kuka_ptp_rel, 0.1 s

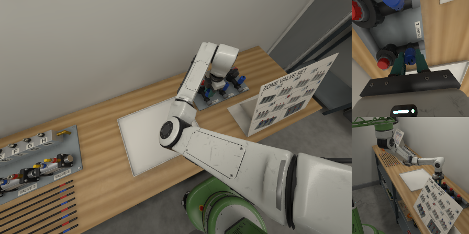R joints -36 44 82 98 -44 -102 -137, 728 -162 88, 0 0 -100, -99 11 0, 29. Torso joints 594. Base. Head -28 68. Camera 493 168 630, 33 -18 -93, -47 -88 0

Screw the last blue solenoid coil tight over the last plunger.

PTP_REL {A1 -0.01, A2 1.84, A3 1.85, A4 -0.30, A5 -1.86, A6 1.52, A7 9.49}
GRIP(0.0)
